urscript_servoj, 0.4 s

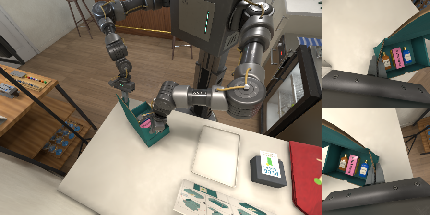R joints 89 18 -109 96 -56 -21 -40, 587 -92 182, 35 16 -92, 41 -91 0, 2. L joints 81 32 -95 95 -61 -20 -62, 600 173 183, 33 -19 -93, -51 -86 0, 2. Torso joints 878. Base. Camera 754 509 852, -34 -49 -80, -75 65 -8
servoj([1.5570, 0.3209, -1.9067, 1.6762, -0.9843, -0.3616, -0.6973]) # right
rq_move(250) # right
servoj([1.4178, 0.5550, -1.6613, 1.6635, -1.0693, -0.3456, -1.0827]) # left
rq_move(250) # left
set_torso([0.878])
set_base([0.000, 0.000, 0.0000])

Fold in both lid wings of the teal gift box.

servoj([1.5429, 0.2142, -1.8739, 1.6420, -1.1542, -0.4293, -0.2859]) # right
rq_move(254) # right
servoj([1.4117, 0.4687, -1.6457, 1.6858, -1.2096, -0.4764, -0.6493]) # left
rq_move(255) # left
set_base([0.000, 0.000, 0.0003])
